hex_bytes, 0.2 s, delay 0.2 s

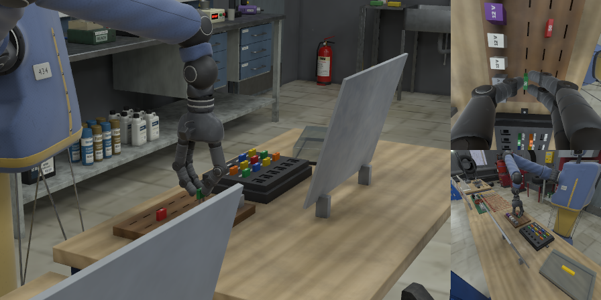R -52 548 1626, 0 100 0, -87 0 50, 5, tips 0 -14 176, 15 13 178, -15 13 178. Base. Camera 624, 0 27 96, 100 -1 0

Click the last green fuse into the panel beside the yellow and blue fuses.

5878967BC7E27FF801FFF800800800800800800800800800800800800
